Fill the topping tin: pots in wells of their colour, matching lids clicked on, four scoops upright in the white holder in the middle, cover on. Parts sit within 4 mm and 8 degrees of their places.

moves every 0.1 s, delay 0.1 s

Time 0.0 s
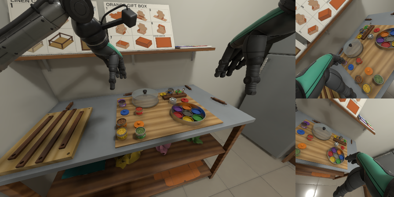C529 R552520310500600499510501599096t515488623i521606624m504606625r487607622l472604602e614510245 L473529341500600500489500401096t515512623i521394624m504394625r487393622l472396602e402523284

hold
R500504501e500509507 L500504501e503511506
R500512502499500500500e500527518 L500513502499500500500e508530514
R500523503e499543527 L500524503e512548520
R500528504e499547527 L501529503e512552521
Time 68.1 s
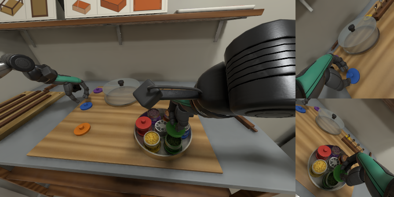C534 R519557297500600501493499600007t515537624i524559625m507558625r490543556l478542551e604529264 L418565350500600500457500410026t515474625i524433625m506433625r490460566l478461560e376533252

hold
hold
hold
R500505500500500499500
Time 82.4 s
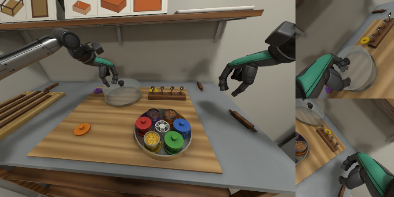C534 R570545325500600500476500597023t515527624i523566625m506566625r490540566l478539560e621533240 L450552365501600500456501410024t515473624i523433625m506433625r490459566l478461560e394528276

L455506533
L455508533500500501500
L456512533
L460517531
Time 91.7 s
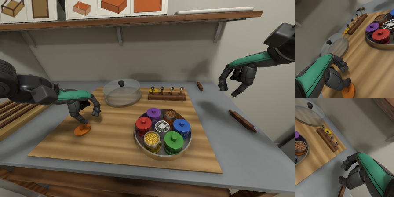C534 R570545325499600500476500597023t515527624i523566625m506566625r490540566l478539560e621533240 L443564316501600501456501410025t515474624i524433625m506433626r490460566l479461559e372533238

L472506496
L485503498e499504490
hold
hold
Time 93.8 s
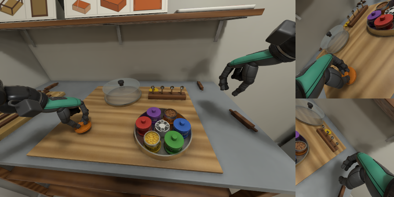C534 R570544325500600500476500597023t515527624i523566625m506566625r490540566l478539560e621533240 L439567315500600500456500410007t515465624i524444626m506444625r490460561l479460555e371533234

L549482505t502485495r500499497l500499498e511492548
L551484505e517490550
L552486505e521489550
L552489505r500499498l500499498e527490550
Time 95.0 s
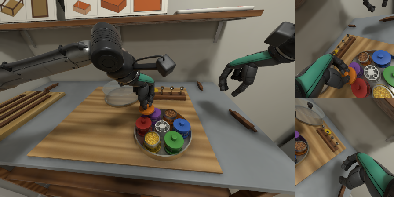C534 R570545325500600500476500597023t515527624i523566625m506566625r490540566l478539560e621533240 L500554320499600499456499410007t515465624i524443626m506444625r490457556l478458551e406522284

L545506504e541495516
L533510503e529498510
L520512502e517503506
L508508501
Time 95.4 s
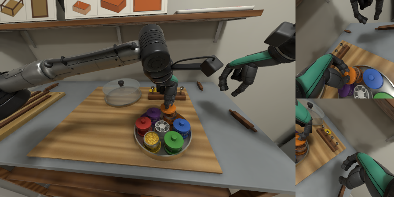C534 R570545325500600500476500597023t515527624i523566625m506566625r490540566l478539560e621533240 L520558322499600500456499410007t515465624i524443626m506444625r490457556l478458551e424521291

hold
hold
hold
hold
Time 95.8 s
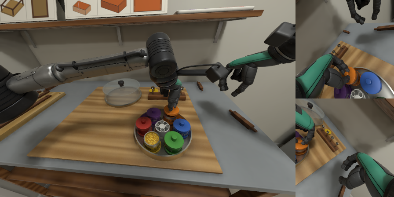C534 R570545325500600500476500597023t515527624i523566625m506566625r490540566l478539560e621533240 L521559322500600500456500410007t515465624i524443626m506444625r490457556l478458551e424521292

L499505500
L498509500501500499500
L498511500
L499509499
L500507499
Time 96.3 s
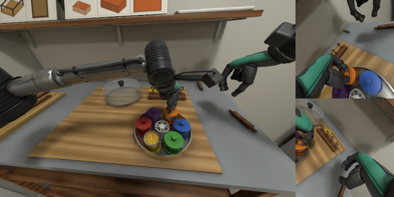C534 R570545325500600500476500597023t515527624i523566625m506566625r490540566l478539560e621533239 L521563322501600501456501410007t515465624i524444626m506444625r490457556l478458551e423523292

L500507500
L500509500
L500512500
L500514500
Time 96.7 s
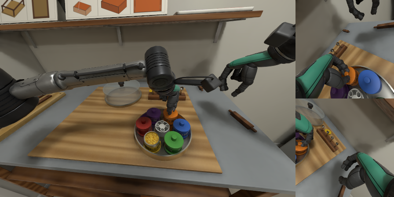C534 R570545325500600500476500597023t515527624i523566625m506566625r490540566l478539560e621533240 L521564323501600502456502410007t515466624i524444626m506444625r490457556l478458551e423524292

L500516500
L499516500
hold
L500510500
L500504500
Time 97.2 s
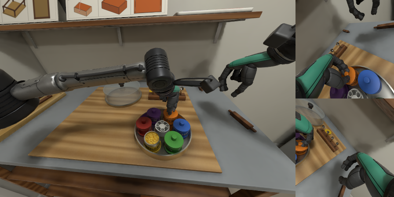C534 R570545326500600500476500597023t515527624i523566625m506566625r490540566l478539560e621534240 L521564323502600502456503410007t515466624i524444626m506444625r490457556l478458551e423525293

L500498500
L500493500
L500492500
hold
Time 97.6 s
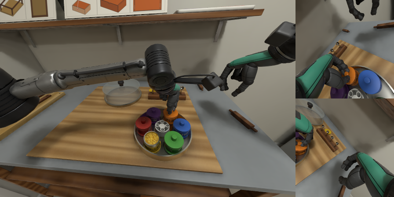C534 R570545325500600500476500597023t515527624i523566625m506566625r490540566l478539560e621533239 L521562322501600501456501410007t515466624i524444626m506444625r490457556l478458551e423524291

hold
hold
L500504500t501489497i499507498m500506498
L500507499t500496499i500502499m500502499e499500500
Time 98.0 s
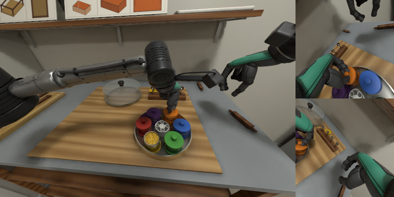C534 R570545325500600500476500597023t515527624i523566625m506566625r490540566l478539560e621533239 L521562322501600501456501410007t515466624i524444626m506444626r490457556l478458551e423524292

L499506499t500501500i500499500m500499500
L499501500t500501500i499498500m500498500
L500499501t500501500i499498500m500497500
L500497501t500502500i500497500m500497500
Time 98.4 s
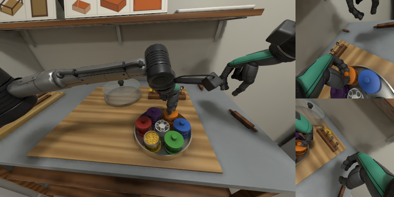C534 R570544325500600500476500597023t515527624i523566625m506566625r490540566l478539560e621533240 L521563322501600501456501410011t515468624i524442626m507442626r490457556l478458551e423523291

L500491501t500505500i500493500m500493500r500501501l500501501
L499485504t500502500i500496500m500497500r500501502
L496482515500501500500t500505500i500494500m500494500r500502506l501502505
L493482527500502500500t500502500r500501505l500500504
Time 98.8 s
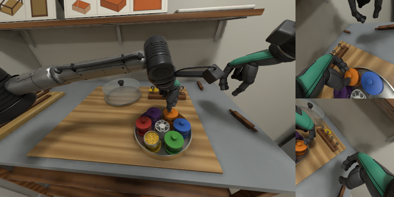C534 R570544325500600500476500597023t515527624i523566625m506566625r490540566l478539560e621533240 L520559323501600501456501410019t515471624i524436626m507437626r490458557l478459552e423522291

L490484540500503500500l500501503
L488487548500504500500r500500502l500500502e504499501
L487490553500504500500r500500502e505500501
L487492554501504499500l501500502e510501503
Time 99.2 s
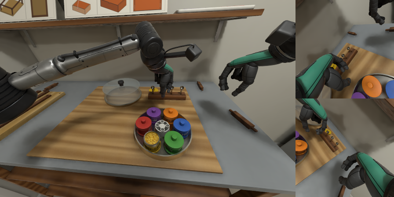C534 R570545325500600500476500597023t515527624i523566625m506566625r490540566l478539560e621533239 L516552344500600500451500413025t515473624i524433626m507433626r490459562l478460556e425522292

L487497554501503500500r500500502e514504504
L487501554501503500500l500500502e519505505
L488507553500504500500r500500502l500500502e525507506
L488512552501504500500e529508506
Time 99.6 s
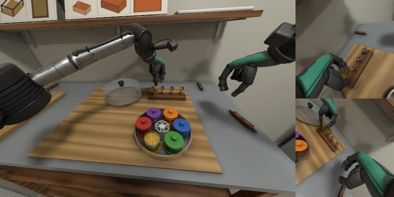C534 R570545325500600500476500597023t515527624i523566625m506566625r490540566l478539560e621533240 L512552364500600500447500415025t515473624i524433626m507433626r490459564l478461558e430523293

L489521546501503500500r500501501e529511505
L491528537501503500500e527512503
L495529523
L498523511501501500500
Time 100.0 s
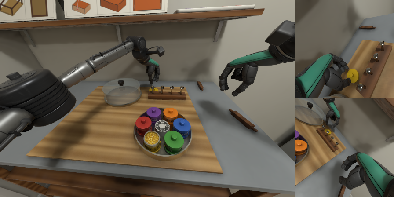C534 R570545325500600500476500597023t515527624i523566625m506566625r490540566l478539560e621533239 L508561381500600499443499418025t515473624i524433626m507433626r490460566l479461559e442527295

L499514503501501500500
L500505501
hold
hold
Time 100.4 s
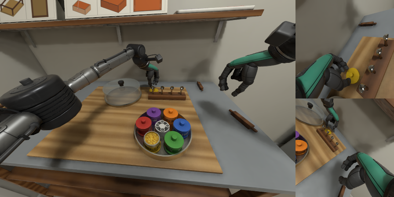C534 R570545325500600500476500597023t515527624i523566625m506566625r490540566l478539560e621533239 L507566383500600500442500419025t515473624i524433626m507433626r490460566l479461559e445530295

L502506500t500497500i500505500m500504500
L503513500t500495500i500507500m500506500
L503516500t500495500i500507500
L502514500501500500500t500495500i500507500m500506500
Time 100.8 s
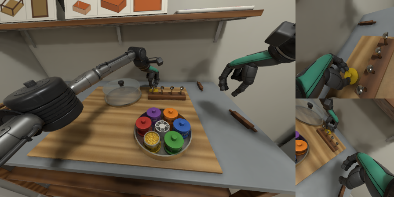C534 R570545325500600500476500597023t515527624i523566625m506566625r490540566l478539560e621533239 L508570383500600500442500419015t515469624i524439626m507438626r490460566l479461559e445532295

L501511500t500496500i500507500m500506500
L499507500t500495500i500508499m500506500
L499504500t500499499i499503499m500501499
Lt501493498i498504498m499502498l500500499
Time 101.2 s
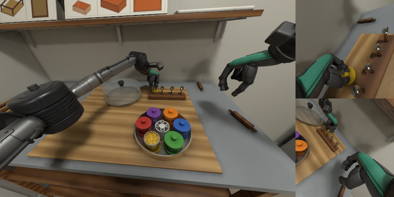C534 R570545325500600500476500597023t515527624i523566625m506566625r490540566l478539560e621533240 L509573383500600501442501419009t515467625i524444626m507443626r490460566l479461559e444534296

Lt501487496i498506497m499505497r500500497l500500497
Lt502485495i498508497m499506497l501500497
L499501500r500500497
L500492500t502485495i498509497m500506498r500500497l501499498
L500481499l500500498
